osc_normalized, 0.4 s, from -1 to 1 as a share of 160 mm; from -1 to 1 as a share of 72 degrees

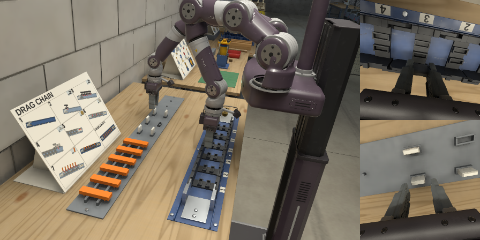R 561 -161 62, 0 -1 -100, 1 100 -1, 41. L 236 128 75, 0 0 -100, 1 100 0, 27. Base. Camera 136 1147 656, 19 -88 -44, -97 -25 7

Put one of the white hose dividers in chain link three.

[-0.003, 0.004, 0.001, 0.000, 0.000, 0.000, 0.12, -0.014, 0.013, -0.110, 0.000, 0.000, 0.000, 0.99, 0.000, 0.000, 0.000]
